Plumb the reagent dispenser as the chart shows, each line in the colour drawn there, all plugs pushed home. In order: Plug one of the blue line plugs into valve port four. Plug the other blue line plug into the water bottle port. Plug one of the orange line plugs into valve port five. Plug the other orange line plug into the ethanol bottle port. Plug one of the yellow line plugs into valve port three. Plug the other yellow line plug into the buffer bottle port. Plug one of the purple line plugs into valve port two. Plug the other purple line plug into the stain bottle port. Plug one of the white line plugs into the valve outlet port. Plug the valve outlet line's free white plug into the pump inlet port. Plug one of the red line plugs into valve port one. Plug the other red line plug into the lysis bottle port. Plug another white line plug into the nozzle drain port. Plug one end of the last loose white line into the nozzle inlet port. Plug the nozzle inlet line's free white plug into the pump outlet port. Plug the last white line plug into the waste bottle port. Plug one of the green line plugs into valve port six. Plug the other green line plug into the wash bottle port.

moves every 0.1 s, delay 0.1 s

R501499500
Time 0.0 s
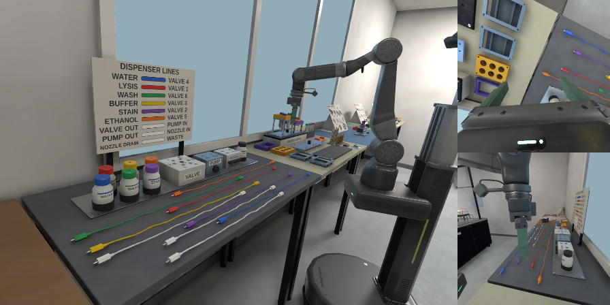C517 R591547578500600500477500403110e667457535

B501502500
B502506500
R500500499 B504513500
R500500498 B505520500
B507527500
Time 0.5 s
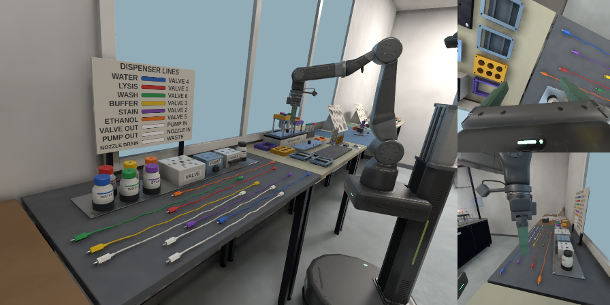C517 R589547575500600500477500403110e666457533

B509533500
B512539500
B513544500
B514549501
B515554501
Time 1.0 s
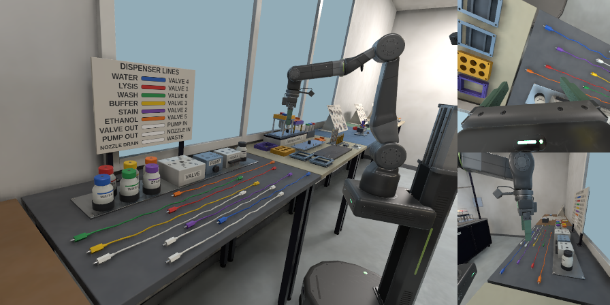C517 R577547554500600500477500403110e653457511

B517558500
B518562500
B519565500
B519567500
B520569500
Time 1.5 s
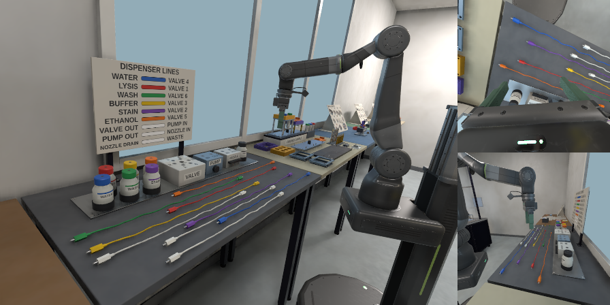C517 R560547523500600500477500403110e636457481

B520571501
B520571501
B520571500
B520570500
B520569500
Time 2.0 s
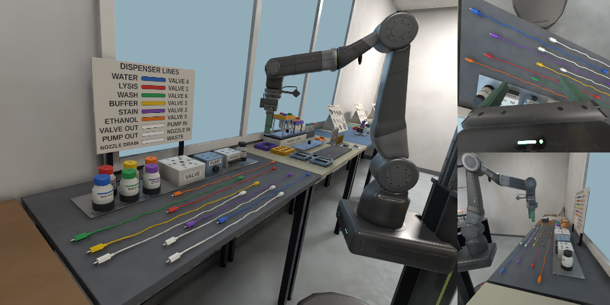C517 R541547489500600500477500403110e617457447

B520567500
B519564500
B517561501
B516557501
B515553500
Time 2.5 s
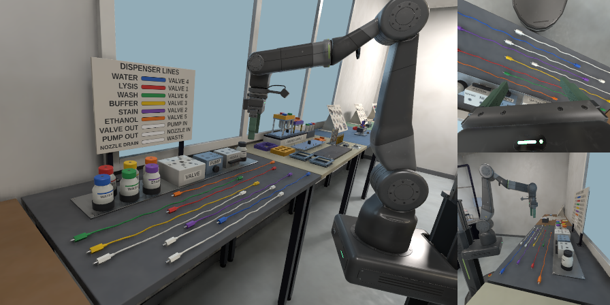C517 R523547457500600500477500403110e600457416

B514548500
B513543500
B511538500
B509532500
B507525500
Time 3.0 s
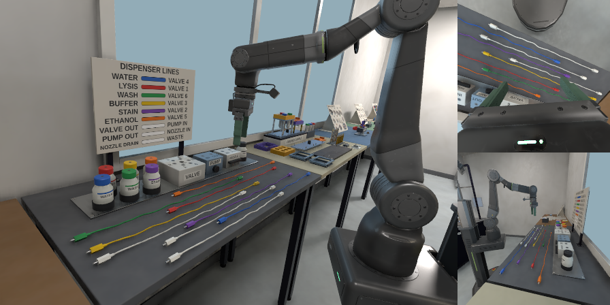C517 R512547437500600500477500403110e588457396

B505519500
B504512500
B502506500
hold
hold
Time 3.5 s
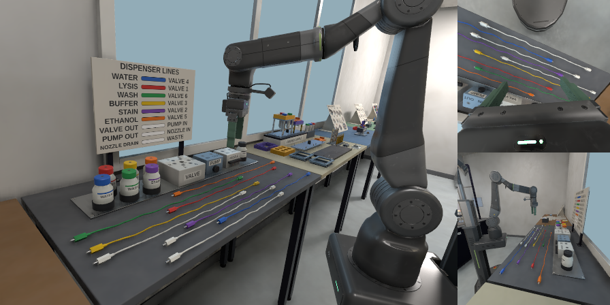C517 R509547432500600500477500403110e585457390

hold
hold
hold
R501503500e500503500
R501509500e500510500
R501516500e500517500
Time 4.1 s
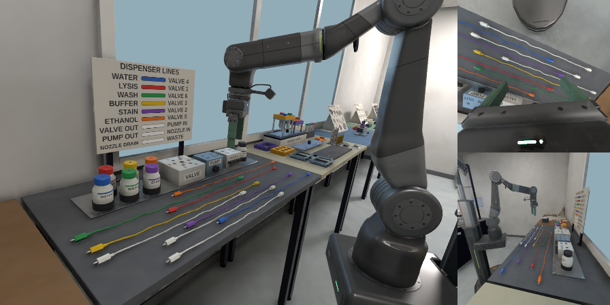C517 R509549432500600500477500403110e585459390

R500522499e499521500
R500526499e498522500
R501525499e499522500
R501521500e500521500
R501520500e500521500
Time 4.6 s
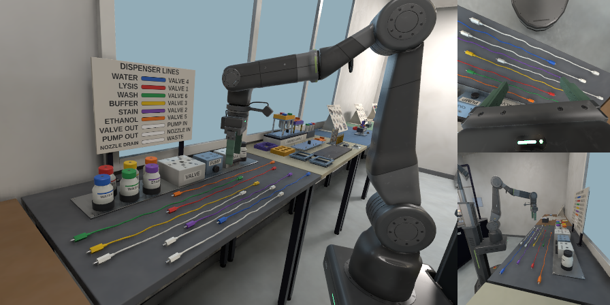C517 R509561432500600500477500403110e585470391

R501521500e500521500
R501520500e500521500
R501519500e500521500
R501517499e501521500
R501513499e502519499
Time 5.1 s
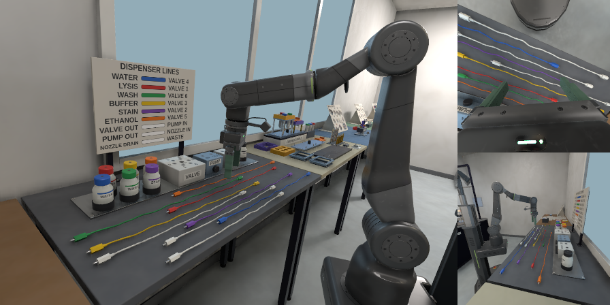C517 R509572432500600500477500403110e585481391

Re502511499
hold
hold
hold
hold
R505501505500499499460
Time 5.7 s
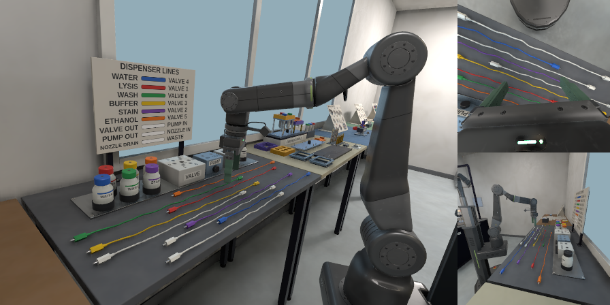C517 R509574432500600500477500403110e586484390

R511501512501497498460
R520502521502494496460
R529503529502491494460
R535504536503490492460
R538504540503489491460
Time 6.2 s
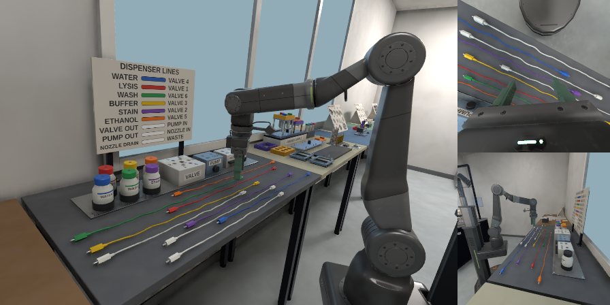C517 R519575442507600502487503401062e587484393

R539504541504489491472
R539504542504489491500
R540505541504488491500
R539505541504488491500
R539504541504488491500
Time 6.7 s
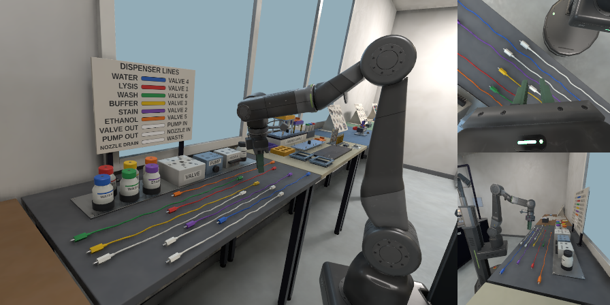C517 R540577464521597511509509401023e588484398

R539504542504488491500
R539504542504489491500
R539504541504489491500
R539505541504488491500
R539504542504488490500
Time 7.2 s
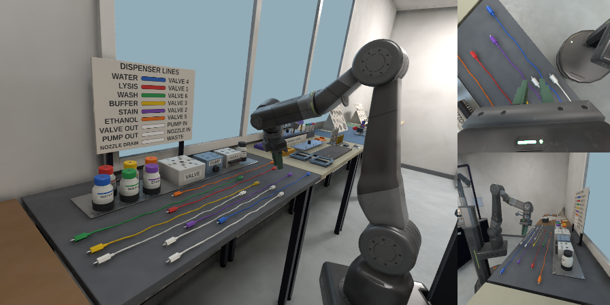C517 R562580485533592522532511406023e588486405

R539504542504488490500
R539504541504488491500
R539504541504488491500
R538504541504488491500
R538505541504488491500
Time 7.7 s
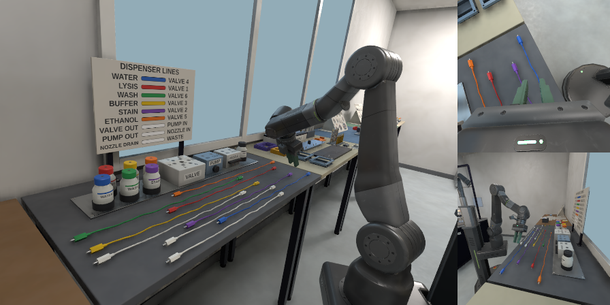C517 R581582505541585533551509414023e589487413

R538505541504488492500
R536508538504489492500
R531511534504489492500
R523518526504490492500
R516521519503491493500
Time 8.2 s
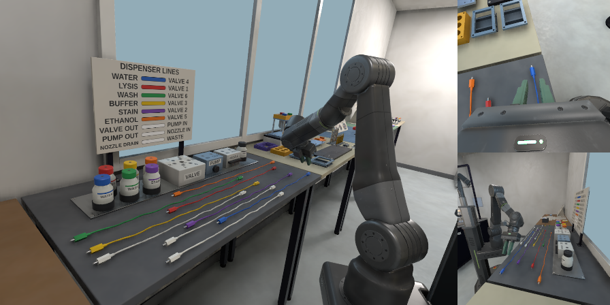C517 R602587527546575548570503428023e593492427

R509519511503493495500
R505514505502496498500
R501507501
hold
hold
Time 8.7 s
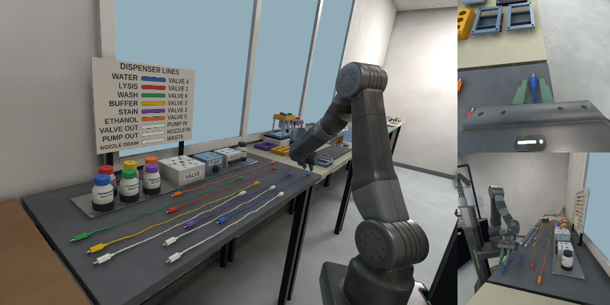C517 R606595531546571553575500434023e594494432

hold
hold
hold
R500498499
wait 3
R502504500
R503509502
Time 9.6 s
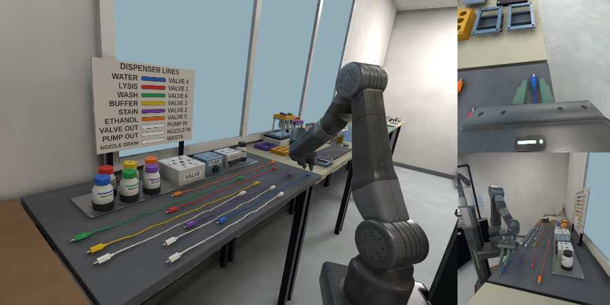C517 R606595531546571553575500434023e594495432

R504514504500500499500
R504516505
R503513503
R502507501
R501503500
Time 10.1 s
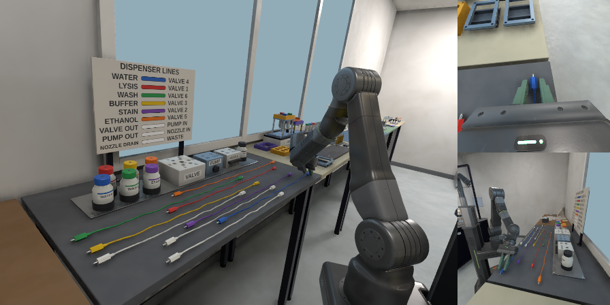C517 R608601533547571553575500434023e593497437

hold
hold
R500499499500500500477
hold
hold
hold
